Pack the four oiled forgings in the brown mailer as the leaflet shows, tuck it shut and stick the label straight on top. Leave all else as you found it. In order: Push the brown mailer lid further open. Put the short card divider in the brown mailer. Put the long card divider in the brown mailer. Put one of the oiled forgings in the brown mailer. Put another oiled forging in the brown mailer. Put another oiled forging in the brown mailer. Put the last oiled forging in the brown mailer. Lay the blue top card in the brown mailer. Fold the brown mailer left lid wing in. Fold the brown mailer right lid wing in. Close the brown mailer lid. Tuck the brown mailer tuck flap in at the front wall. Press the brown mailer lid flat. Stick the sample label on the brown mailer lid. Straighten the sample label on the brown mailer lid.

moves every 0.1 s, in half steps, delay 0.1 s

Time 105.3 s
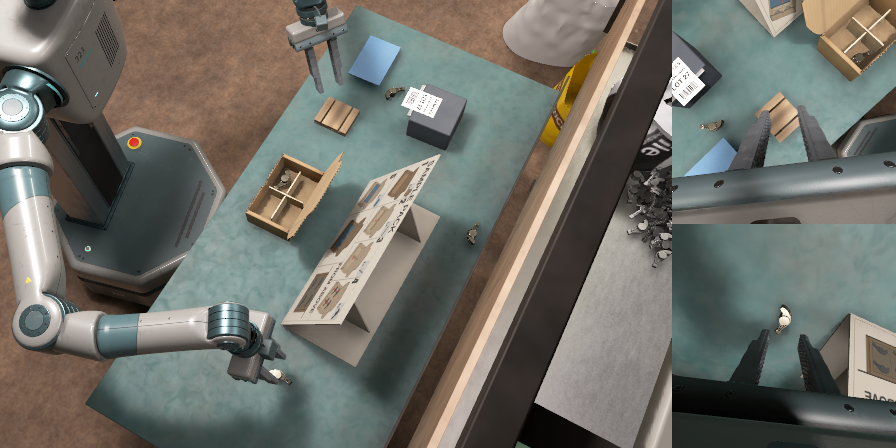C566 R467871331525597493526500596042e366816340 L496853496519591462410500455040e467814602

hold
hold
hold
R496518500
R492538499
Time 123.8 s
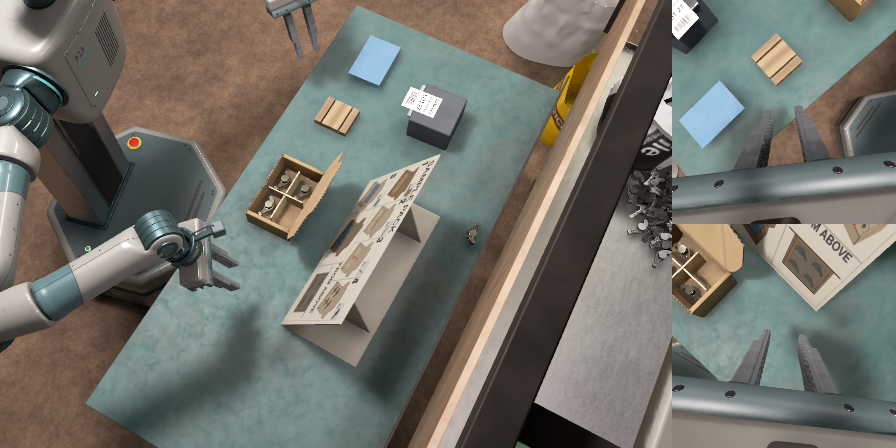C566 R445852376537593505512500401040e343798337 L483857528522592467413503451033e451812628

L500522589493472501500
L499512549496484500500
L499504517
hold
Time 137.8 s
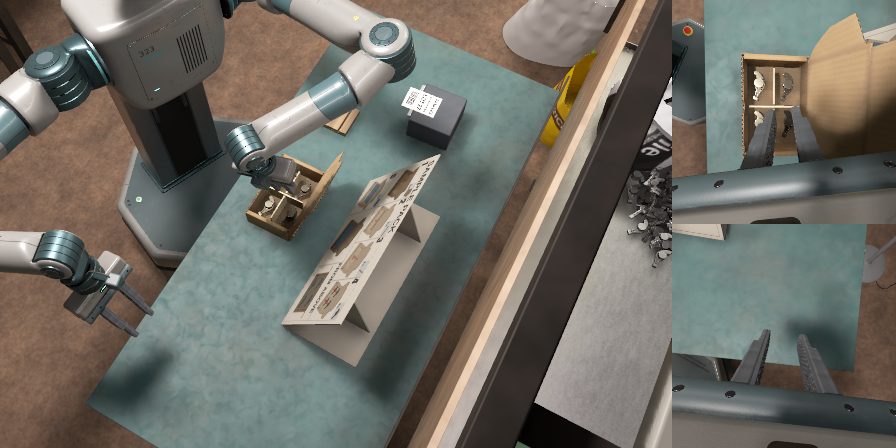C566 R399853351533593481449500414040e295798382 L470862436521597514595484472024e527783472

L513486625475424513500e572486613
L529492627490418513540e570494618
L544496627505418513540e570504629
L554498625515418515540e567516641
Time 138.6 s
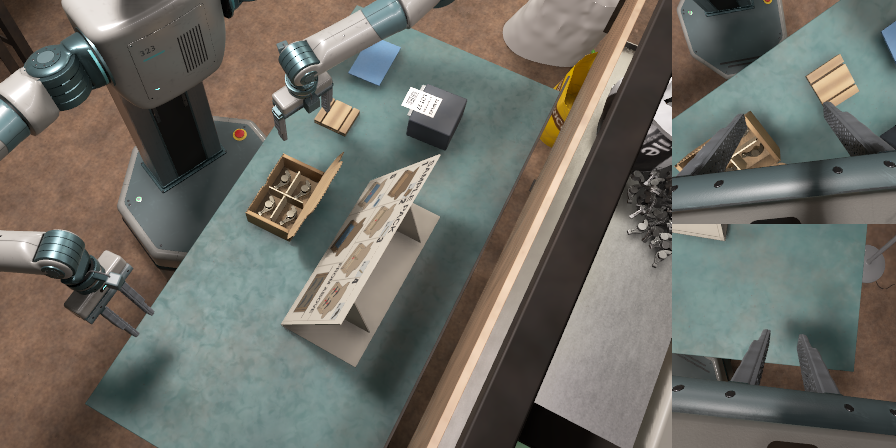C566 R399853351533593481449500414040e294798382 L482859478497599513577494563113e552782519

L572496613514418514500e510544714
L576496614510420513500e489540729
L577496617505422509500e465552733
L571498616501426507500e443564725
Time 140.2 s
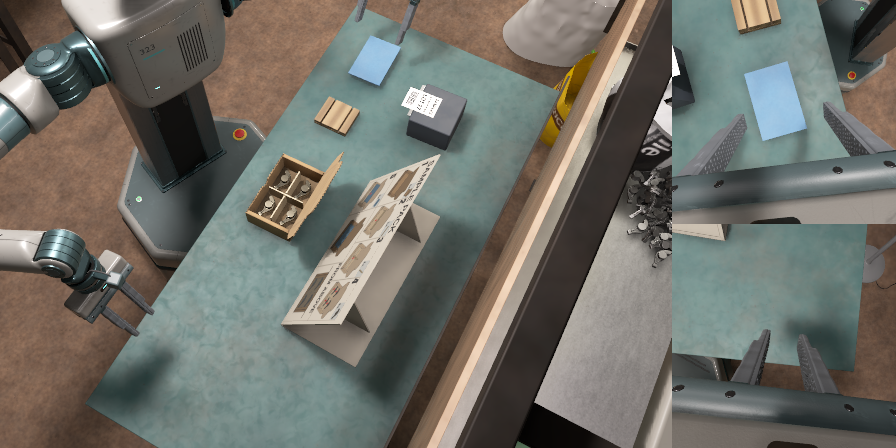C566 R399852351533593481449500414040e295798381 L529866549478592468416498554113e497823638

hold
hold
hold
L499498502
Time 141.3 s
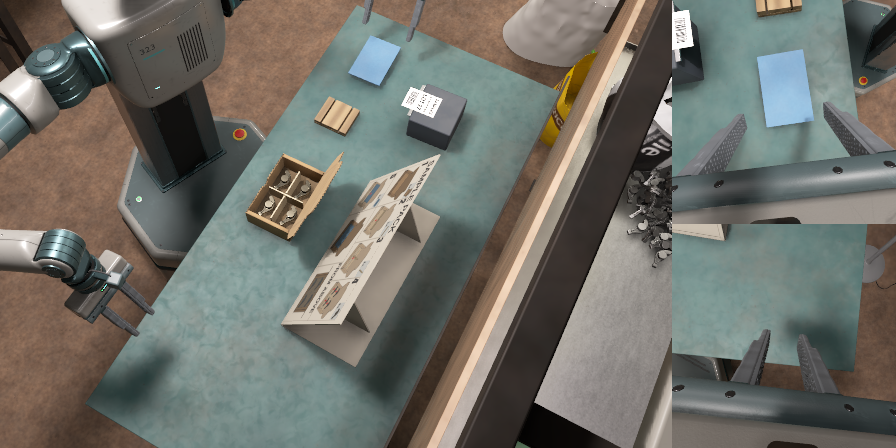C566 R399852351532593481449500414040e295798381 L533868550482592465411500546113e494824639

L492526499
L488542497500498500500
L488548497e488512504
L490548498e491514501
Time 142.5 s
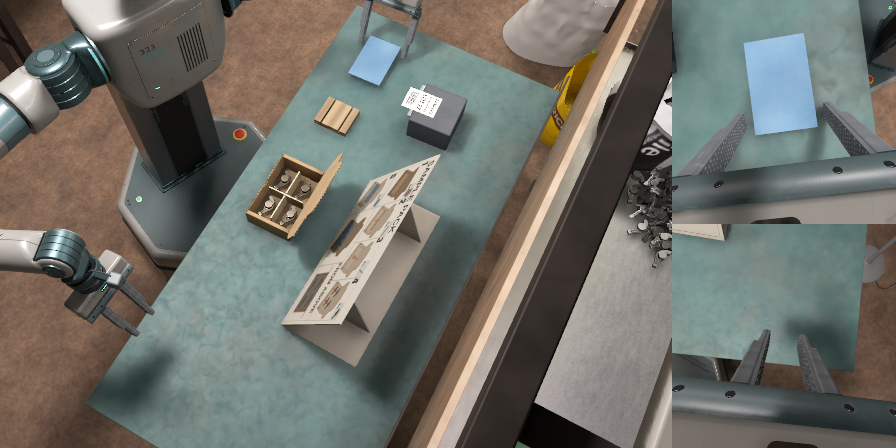C566 R399852351532593481449500414040e295798381 L531884549482592465411500546113e491827640

hold
L499498502500500500497
hold
L500498500500500500497
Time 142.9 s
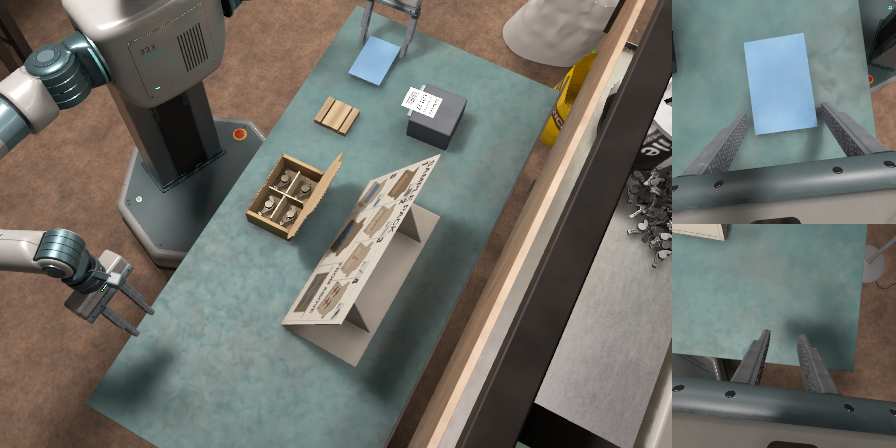C566 R399852351532593481449500414040e295798381 L531884550482592465411500546107e491827640

hold
L498498499500500500497
L497500501
L497500501500500500497
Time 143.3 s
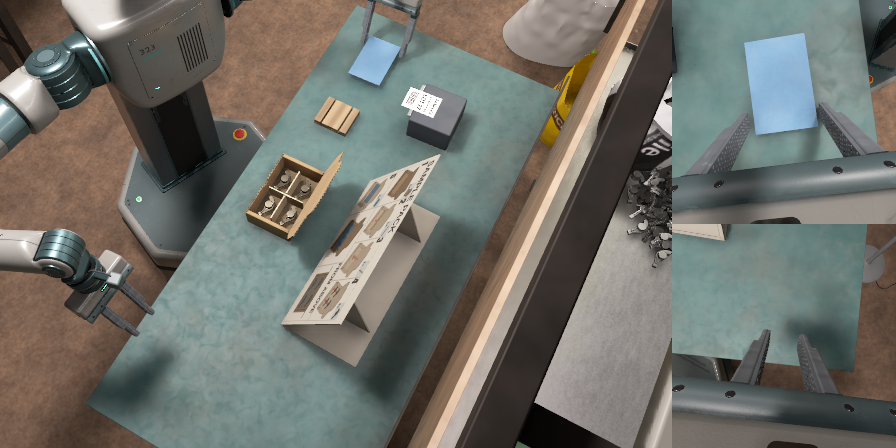C566 R399852351532593481449500414040e295798381 L532884549482592465411500546101e492827640

hold
L499498502500500500497
hold
L499498502500500500497
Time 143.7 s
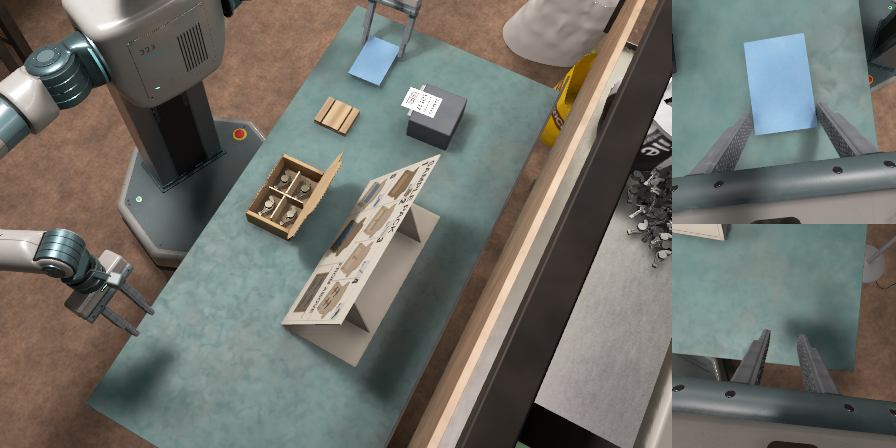C566 R399852351532593481449500414040e295798381 L531884549482592465411500546095e492827640

hold
L497498501500500500497
hold
L499498502498500499497
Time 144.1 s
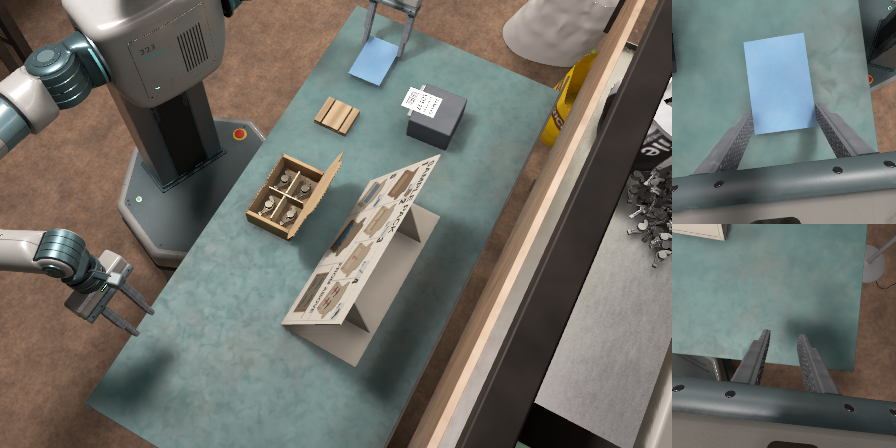C566 R399852351532593481449500414040e295798381 L531884550482592466411500546090e492826640

hold
hold
hold
hold
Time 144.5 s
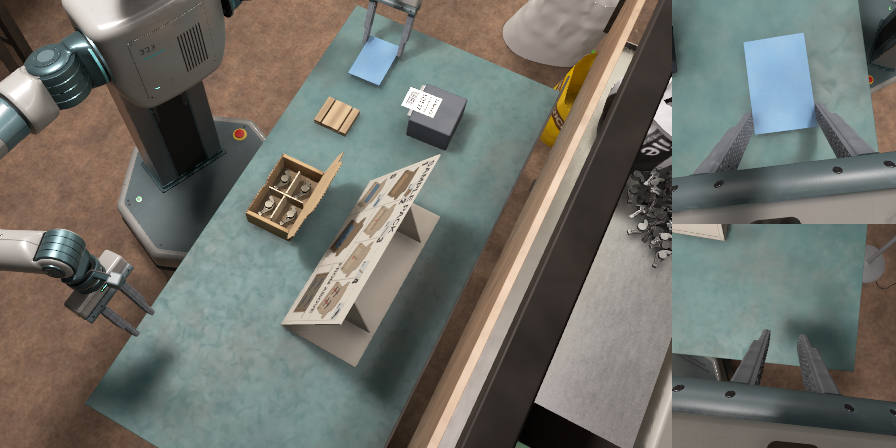C566 R399852351532593481449500414040e295798381 L531884550482592465411500546090e491827640

hold
L498464499
L496428494e516492494
L488394482503500499500e531482489
L479376467e546476483
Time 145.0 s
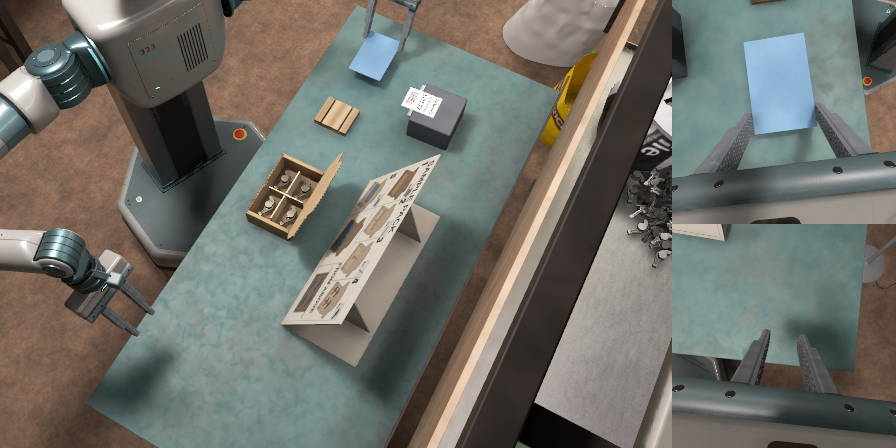C566 R399852351532593481449500414040e295798381 L531876549482592465411500545090e492826640

L474368454503500499500e563468474
L470366446503500499500e578464463
L465372438504502500500e594460452
L457380428504502500500e603452441
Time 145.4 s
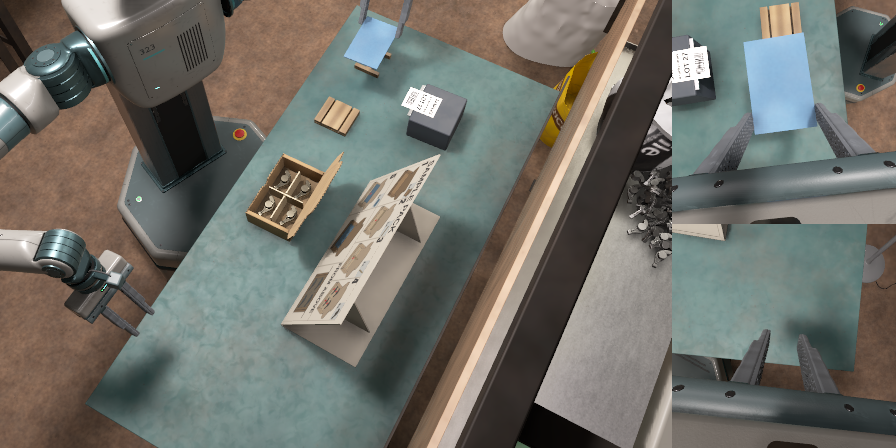C566 R399853351532593481449500414040e295798381 L527853541484593467411501545090e501821636

L446406410504502500500e612446425
L441432393503502499500e616444410
L443456377503502499500
L450470366
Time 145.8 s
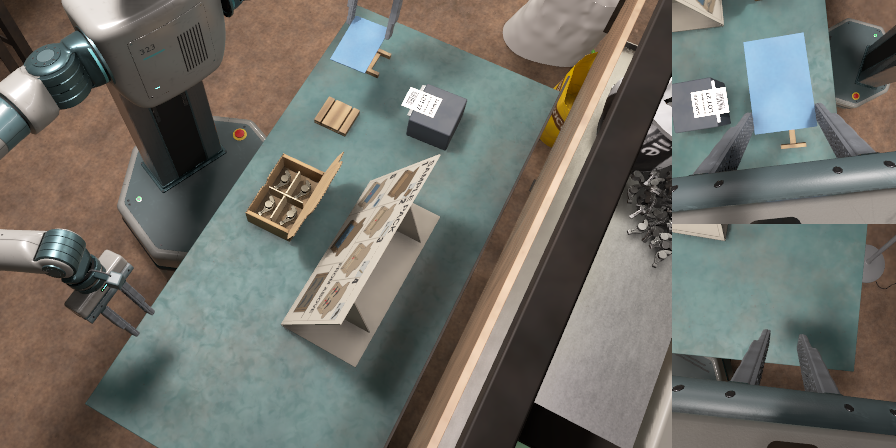C566 R399853351532593481449500414040e295798381 L518838525485594470411500546090e520812624

L452480361502502501500
L450484360502500501500
L443488361503500499500
L435492364e575434326
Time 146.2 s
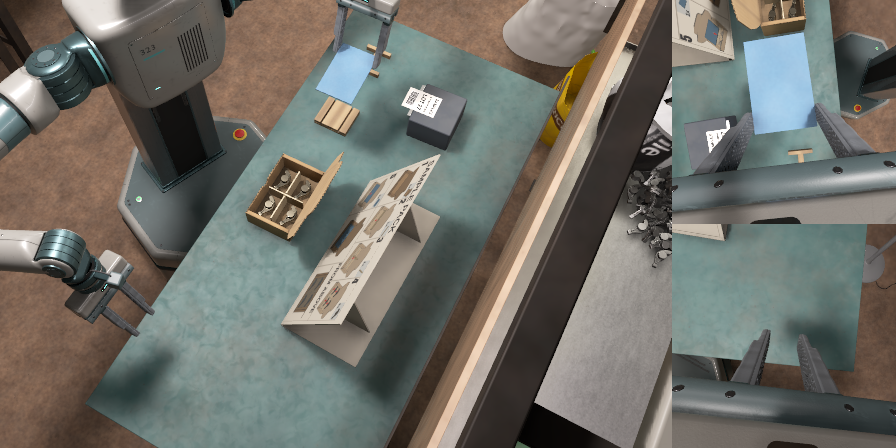C566 R399853351532593481449500414040e295798381 L510834500485595472411500546090e541800599

L424500371501502498500e560440319
L415506378501502498500e545444315
L407516385e528452310
L405530391503500499500e516460312
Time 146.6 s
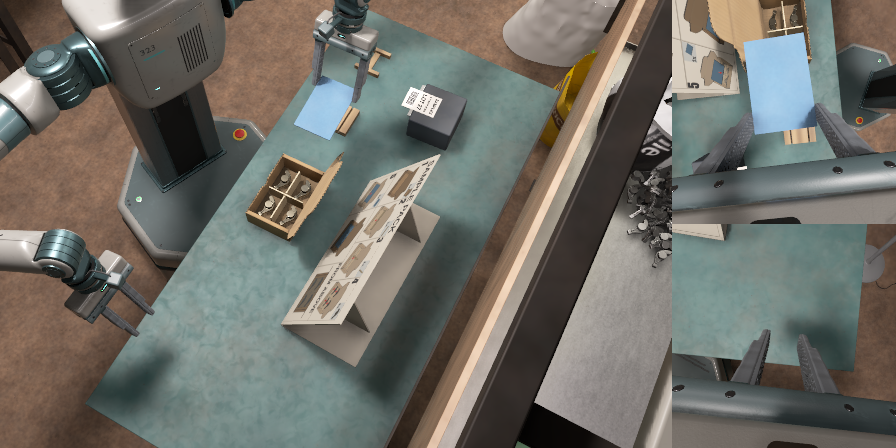C566 R399853351532593481449500414040e295798381 L497834477487596474412500547090e553789567

L412554398
L423578405503500499500
L440600416
L451612425500502500500
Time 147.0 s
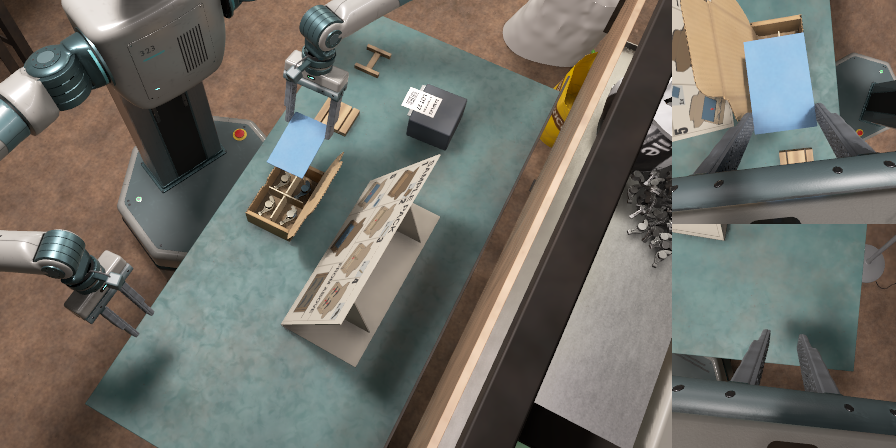C566 R399853351532593481449500414040e295799381 L483845459488597477412500547090e554785535

L462610436500502500500e487562397
L470598448e486558418
L481564468500500500500e490534450
Le496520479
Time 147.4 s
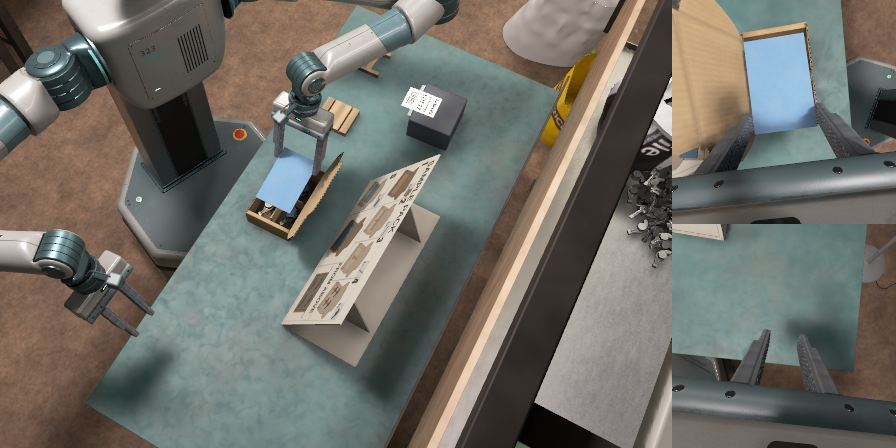C566 R399853351532593481449500414040e294798382 L476863448488597478412499548090e552794515

L498508499498500499500
hold
hold
L500516500
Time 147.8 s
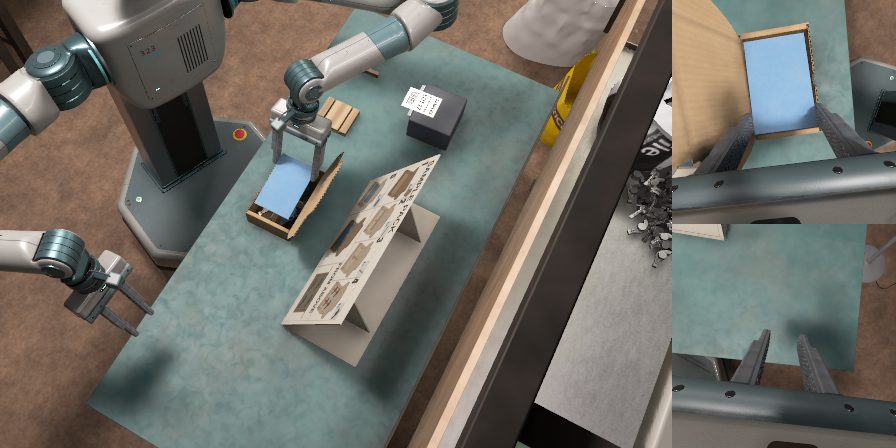C566 R399852351533593481449500414040e294799382 L475865447488597478412500548090e552796512

L498532499
L500542500
L499540502
L501526503
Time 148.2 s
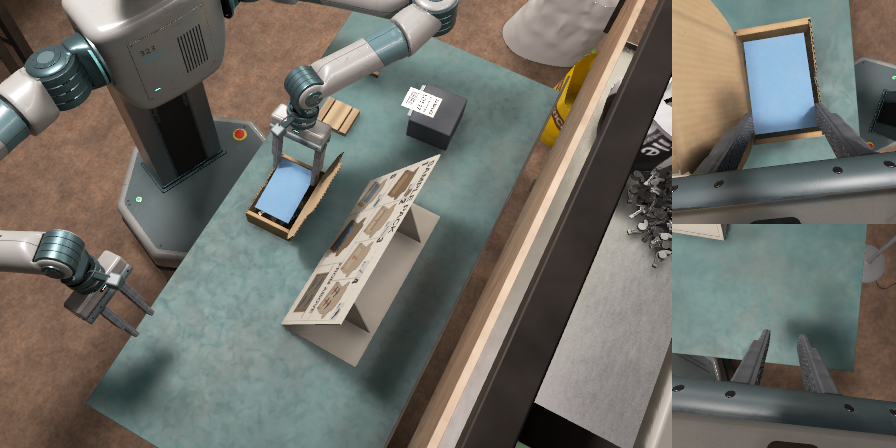C566 R399853351533593481449500414040e294799382 L475871447488597478412500548090e552800511

hold
hold
hold
L499502502500500500506
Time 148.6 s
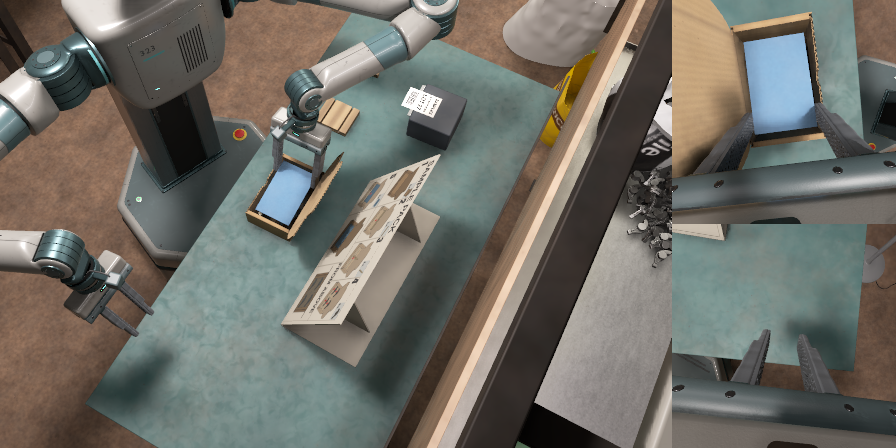C566 R399853351533593481449500414040e294799382 L475873447488597478412500548090e552802511

L499500502
hold
hold
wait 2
L499492502
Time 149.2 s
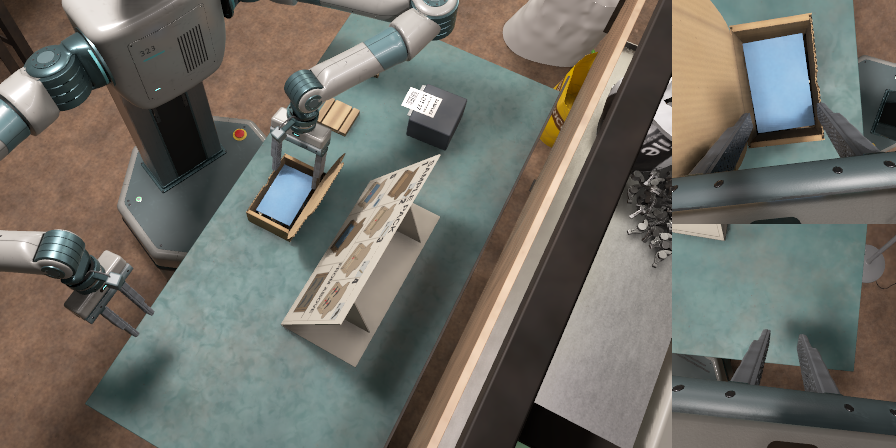C566 R399853351533593481449500414040e294799382 L475873447488597478412500548096e552802511

L496462505
L487428510500500500497
L476406516e492432492
L470406520500500500497e489426491
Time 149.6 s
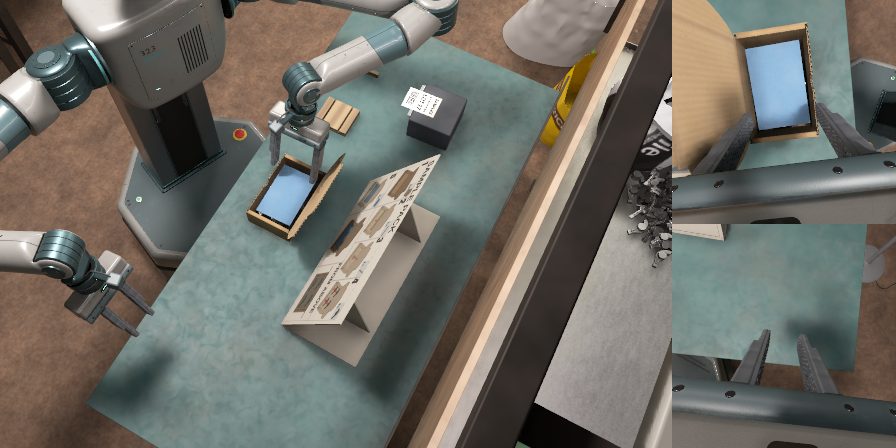C566 R399853351533593481449500414040e294799382 L474866447488597478412500548093e552799511

L476436516
L487468510502500501497
hold
L501498503500500500497
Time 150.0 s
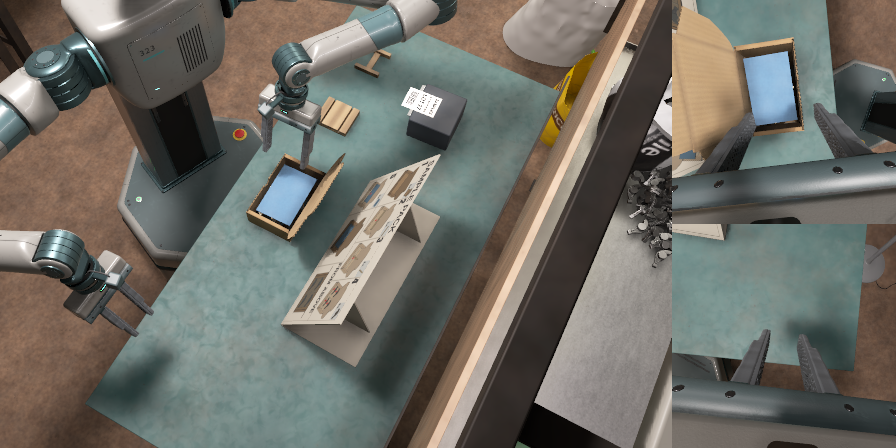C566 R399853351533593481449500414040e294799382 L470855450488597478412500547086e550789509

hold
L499498502500500500497
hold
L501498503500500500497
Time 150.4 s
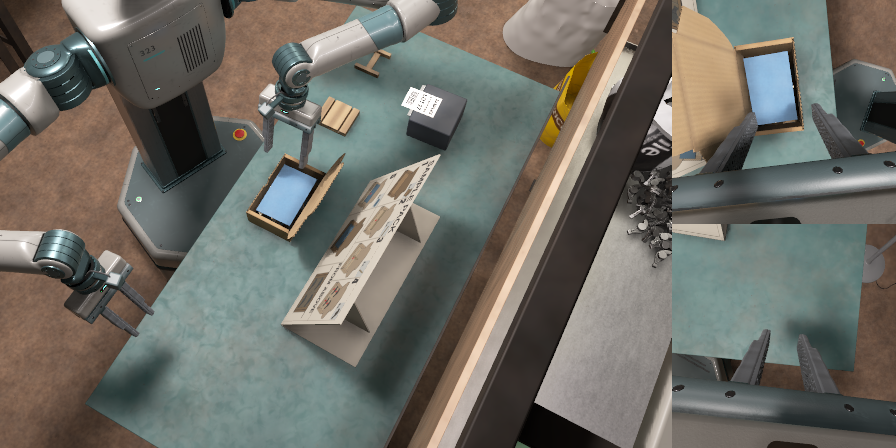C566 R399853351533593481449500414040e294798382 L470855450488597478412500547080e550788509

L501500503
L501500503500500500497
hold
L499498502499500502497
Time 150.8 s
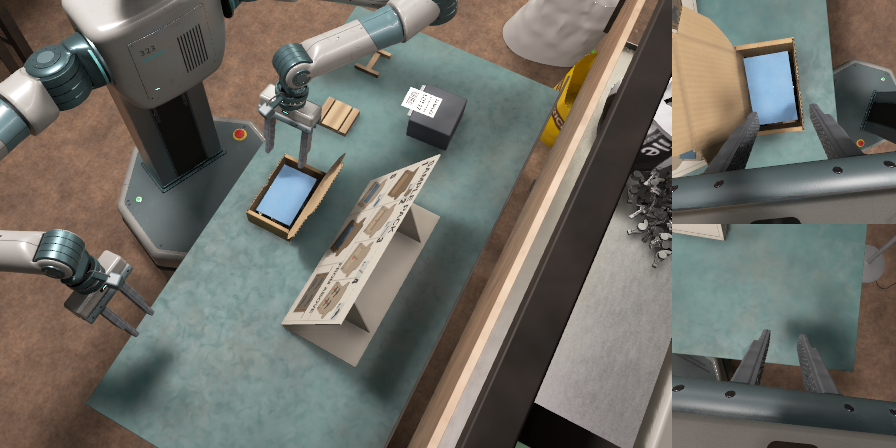C566 R399853351533593481449500414040e294798382 L470855449488597478412500547074e550788509

B498498502
L500498504500500500497 B493491511
B486482523
L494496504498500499497 B479472535
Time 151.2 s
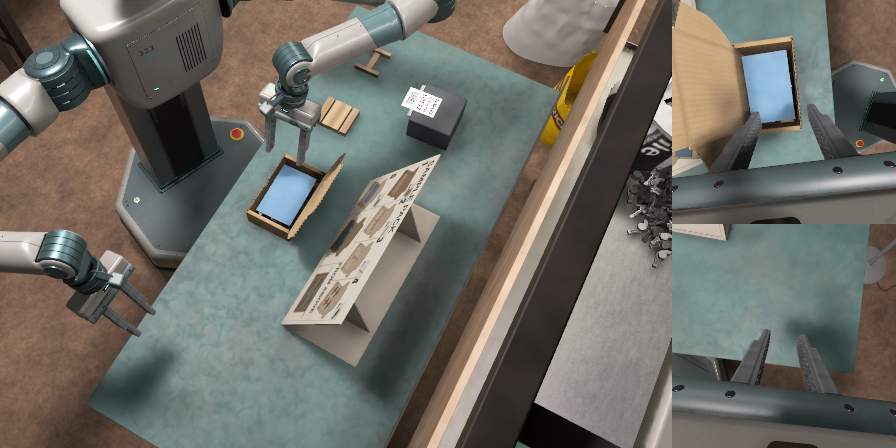C566 R401853351533593482451500413040e294799380 L469856452488597478411499545068e548789512

L493496501 B473464544
L496498500500500500497 B468457552
B465453559
L500500500501500498497 B463450563
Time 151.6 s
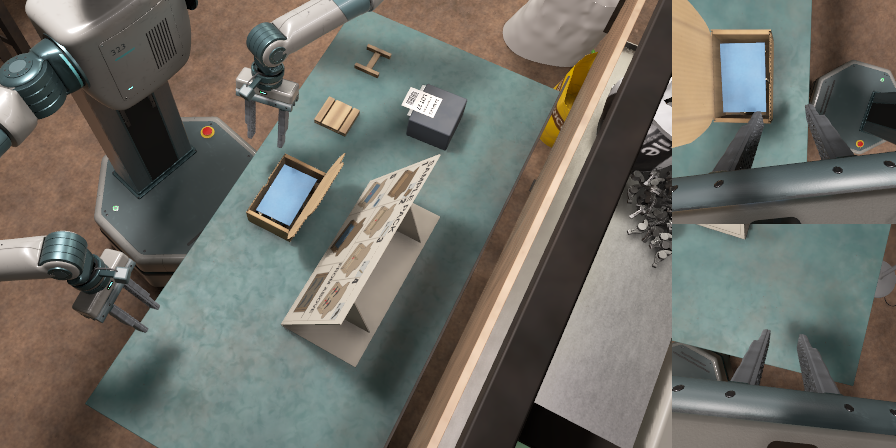C566 R403852354535593487464500407040e294798368 L457855463491597476405499532062e529789532

B463448564
L500498500500500500497 B464449563
L498498499 B466452560
L500500500500500500497 B468457554
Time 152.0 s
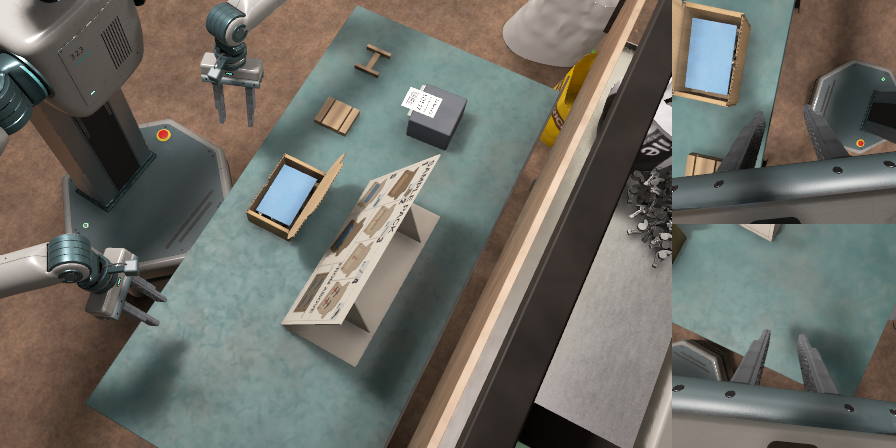C566 R407852357537593494483500401040e298798351 L439855474497597475401500513056e497789556

L501500503 B473464546
L500500504500500500497 B479472536
B485481524
L503500503499500502497 B492490512
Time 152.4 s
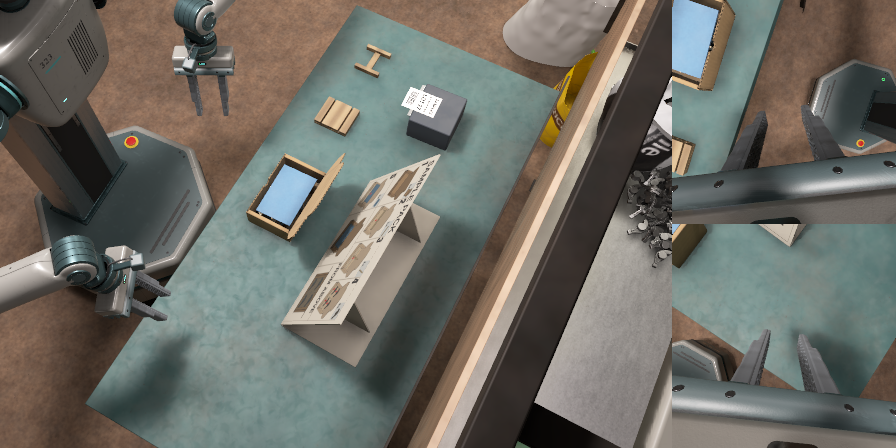C566 R410853360538593499496500400040e304798338 L426855480500597475400500500050e470789570

hold
hold
hold
hold
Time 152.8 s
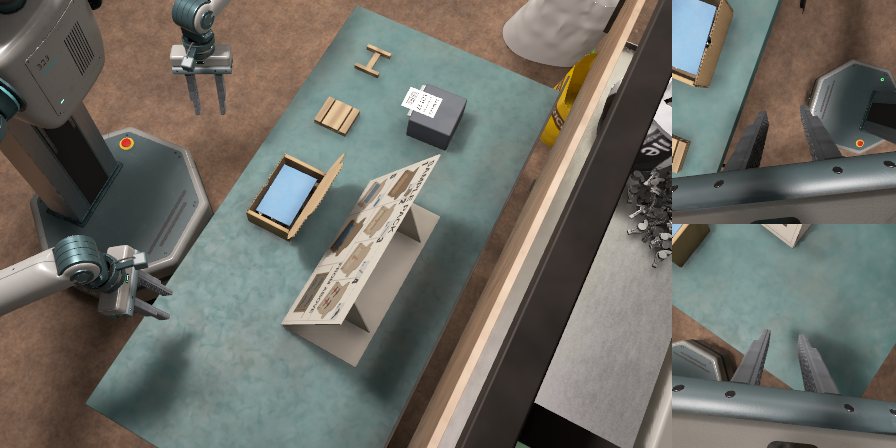C566 R411853360537593499497500400040e304798336 L426856481499597475400499499047e466789572

hold
hold
hold
hold
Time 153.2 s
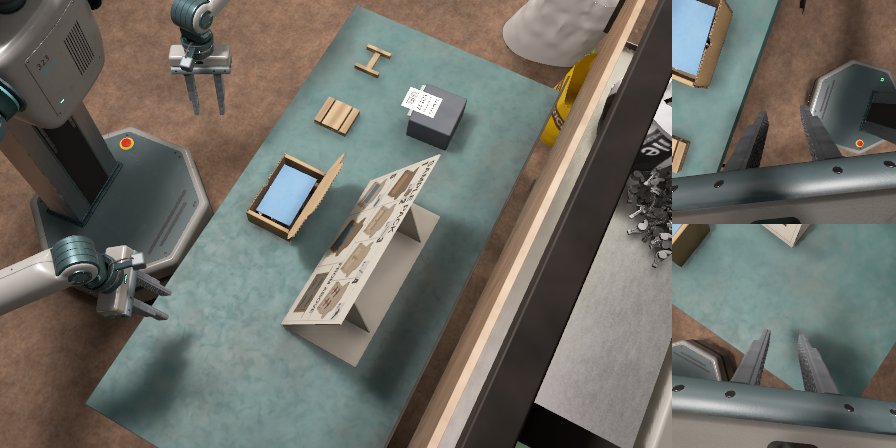C566 R410853360538593499497500400040e304798336 L425855481500597475400500499047e466789572

L499500502
R497510501e503512499 L499510502e500514500
R497526501e503530499 L499528502e500532500
R499544502e503546499 L498546504e500548500
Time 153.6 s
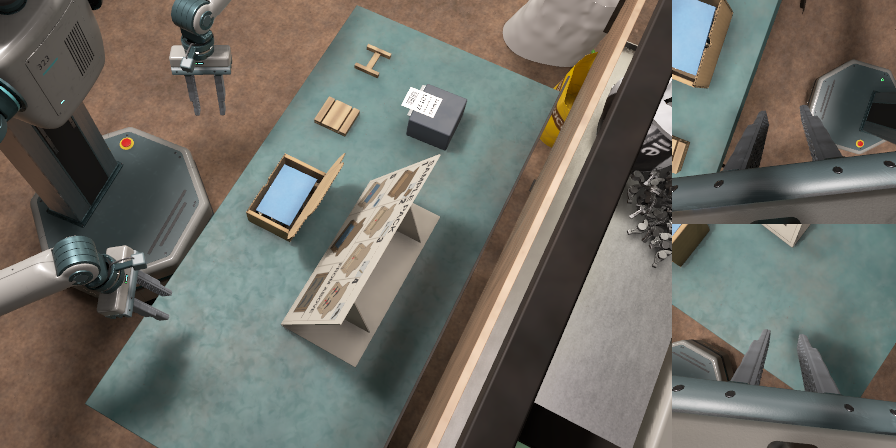C566 R410854360538593499497500400040e304799336 L425857481500597475400499499047e466789572

R501552503e504550500 L499552502e500554500
R500548504e504550500 L499548502e500552500
R498536504e504542500 L498536504e499542502
hold
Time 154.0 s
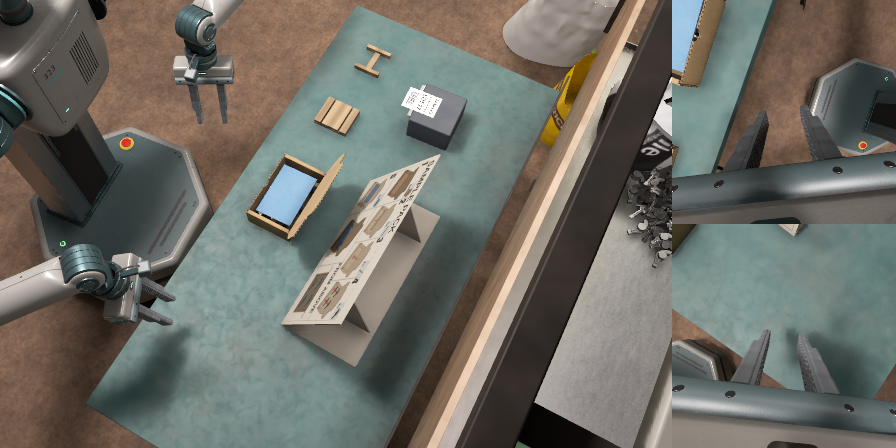C566 R410863360538593499497500400040e304807336 L425866481500597475400499499047e466798572

hold
hold
hold
R515470511497490503506 L525474513503504499500
R534440523492478508500 L553446522503510497500
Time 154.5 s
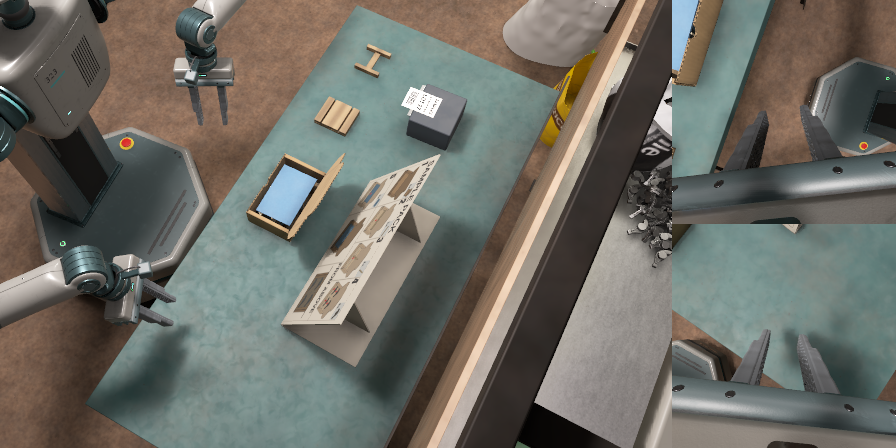C566 R410864360538593499497500400040e304810336 L425867481500597475400499499047e466801572

R555408534491466511500 L581420534505514498500
R567396543488458514500 L597410536505516498500
R579398548487454516500e635434520 L613412526508518497500
R590412555487452516500e645428532 L624424509508520497500
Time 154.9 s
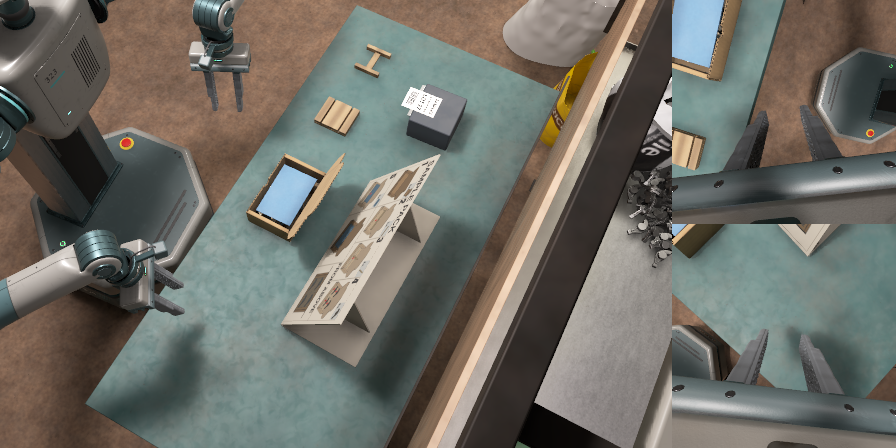C566 R418851365532595501515496401046e318804337 L438855485499597478400501506047e463796581

R604442563489452515500 L632450486508520497500
R614470569489454515500 L638472465508520497500e513496447
R620488572492454514500 L638490449509518495500e518496421
R621496573493454512500 L639496441509518495500e519498408
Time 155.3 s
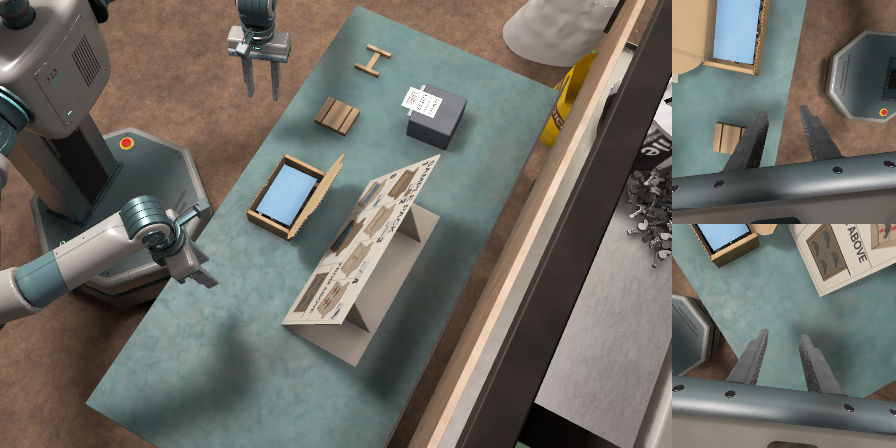C566 R436840375522598502544492410046e344793343 L461845484497598482402501519047e463794579

R620502572495454513500 L638500439507518494500e518506399
R618506571495454511500 L637500438507518494500e514504389
R616516570495454511500 L634502439507518494500e510504378
R611528566495454511500 L628502437507518494500e504504367
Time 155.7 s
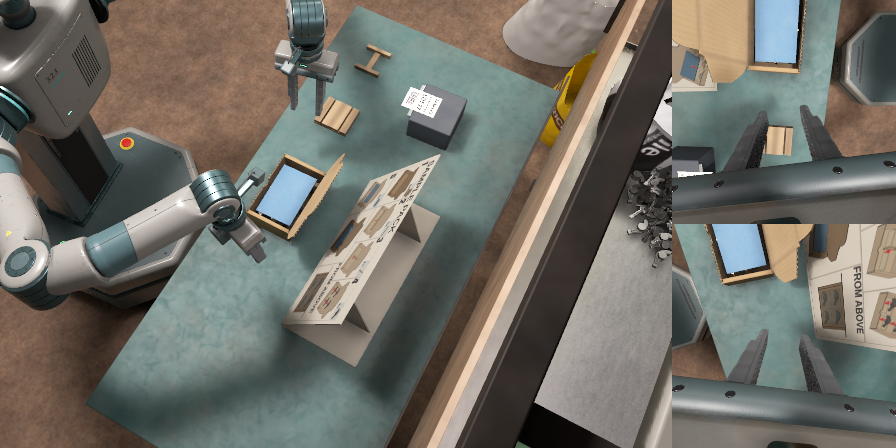C566 R458840387512599504568495427046e371789357 L486844473497599487405501530047e466794563

R597536558496460509500 L607506421507518494500e495500346
R581538549497466507500 L581510406509520495500
R554528531498476504500 L537514396509518495500
R526514515 L496516396507516494500
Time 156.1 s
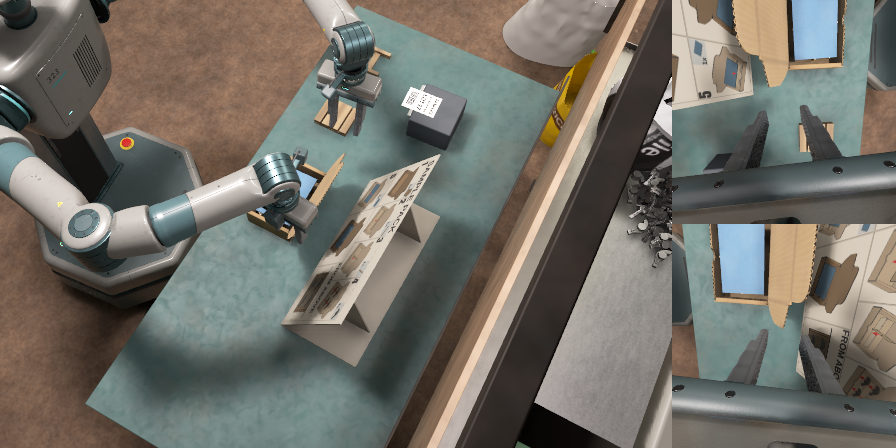C566 R477846398503600505585500447046e392792375 L506845460496600492409499541047e465794538

L479514422504510495500
L481508457
R497498501
L498500499
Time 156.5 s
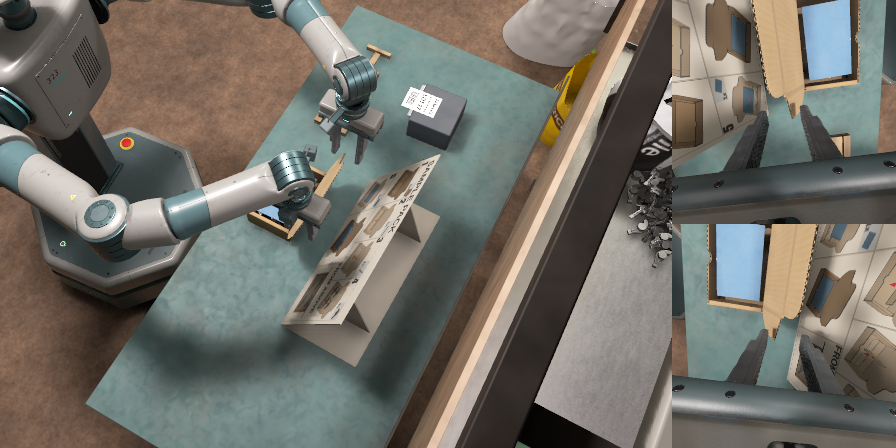C566 R480848400502600505588500452046e396793379 L505848446496600496412499548047e461795520

hold
hold
hold
hold
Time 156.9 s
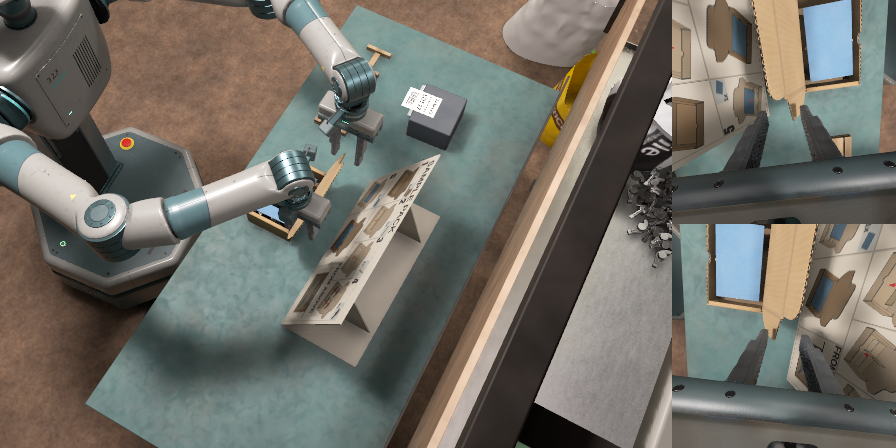C566 R480848400503600504588500452046e396793379 L505848445497600496412500548047e461795519

R496498498 L495498502
hold
R496498498
hold
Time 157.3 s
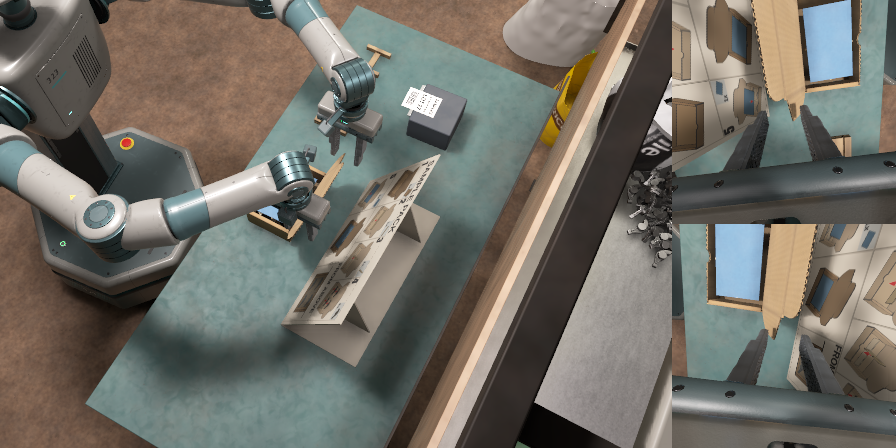C566 R480848400503600504587500452046e396793378 L505848445497600496412500548047e461795520

hold
hold
R489514511 L489514511500502500500
R481528520 L480530518
R470540524 L469542522
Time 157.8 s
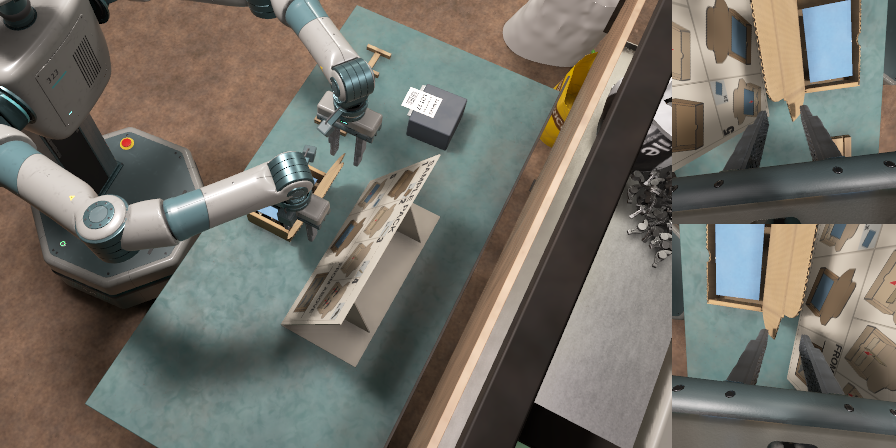C566 R480848400503600504587500451046e395793378 L505848446497600496412500548047e462795520

R465540527 L462540523
R456532527 L455530525
R454520526 L452518526
R466508520 L464508518
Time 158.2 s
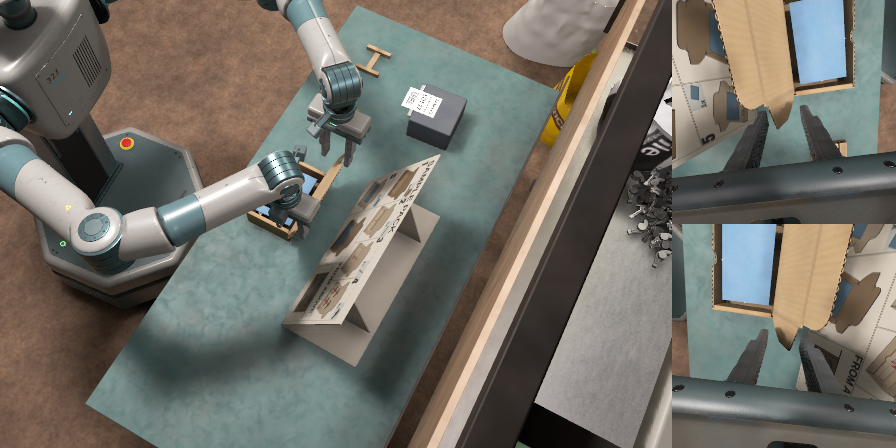C566 R474855404503600504587499451046e392796373 L499856449498600496413500549047e465798530

hold
hold
hold
R497498501502502501496 L497498501500500500496
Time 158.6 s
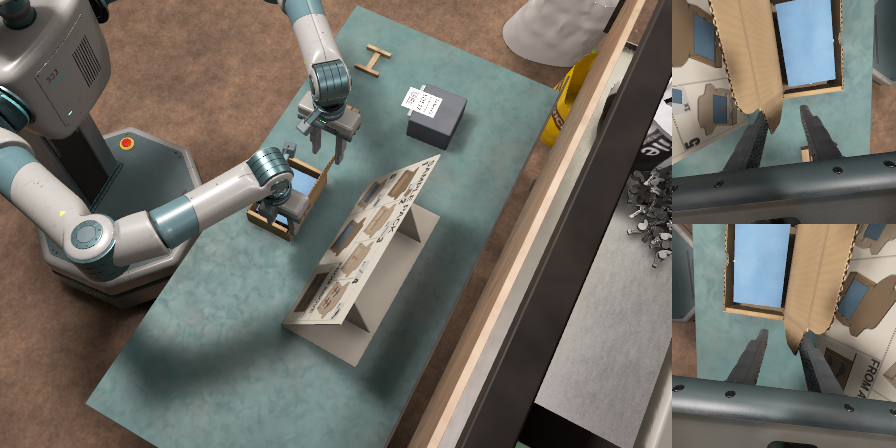C566 R470857407503600504587499452046e390797371 L495857451497600495413500549048e466799534

hold
R497496501500500500496 L497496503500500500496
hold
R499498502500500500496 L499498502500500500496
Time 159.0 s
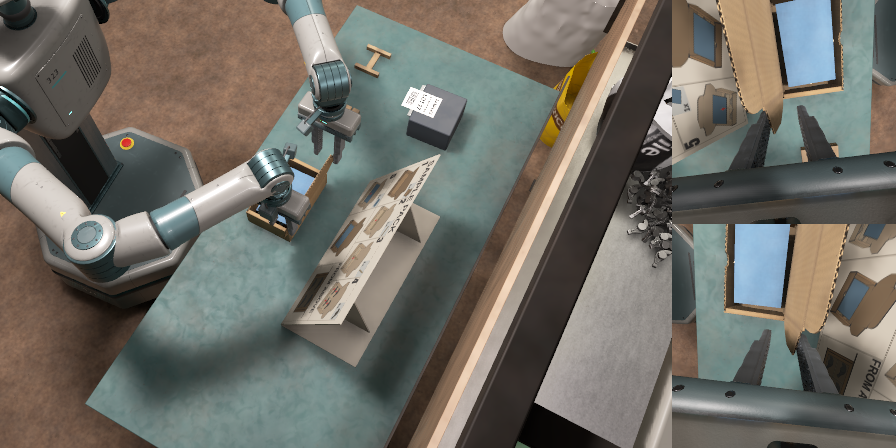C566 R470857407503600505587500451038e390797370 L494857451497600496413500549040e466799534

hold
R497498501500500500496 L497498501500500500496
R497498501 L497498501
R497498501498500499496 L497498501500500500496
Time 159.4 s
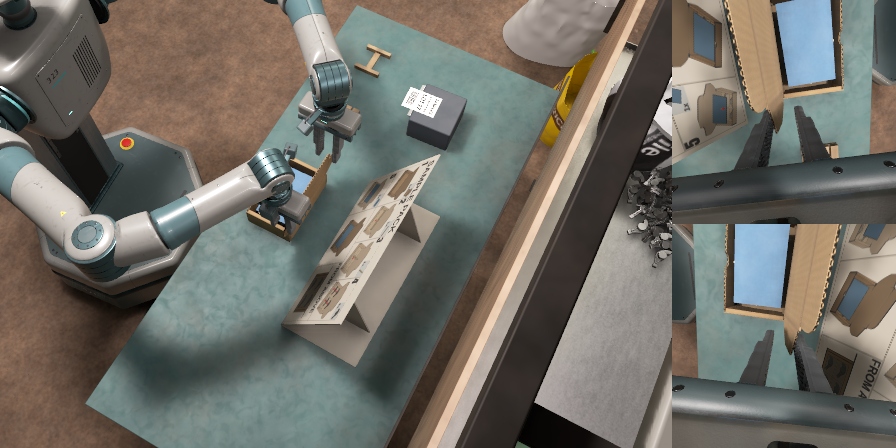C566 R470857407502600505587500451030e390797371 L495857451497600496413500549032e466799534

hold
R497498501500500500496 L497498501498500499496
hold
R499498502500500500496 L497498501500500500496
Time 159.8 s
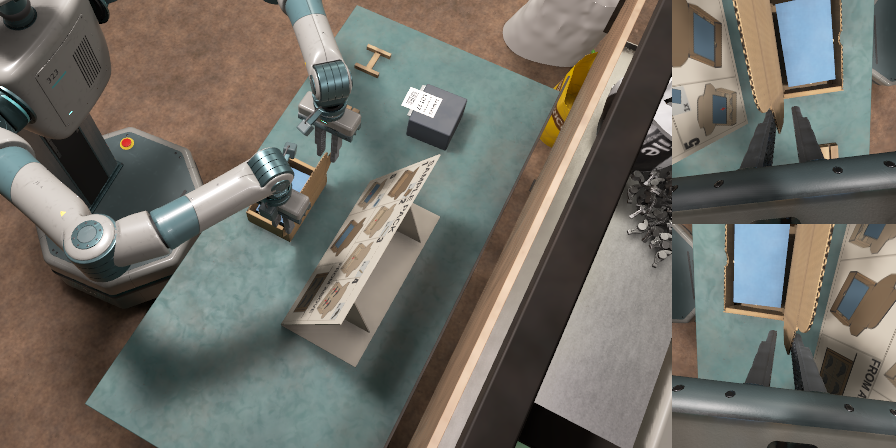C566 R470857407503600504587500451022e390797371 L495857451497600495413500549024e466799534

hold
R497498501500500500496 L497498501500500500496
R497498501
R497498501500500500496 L499498502500500500496
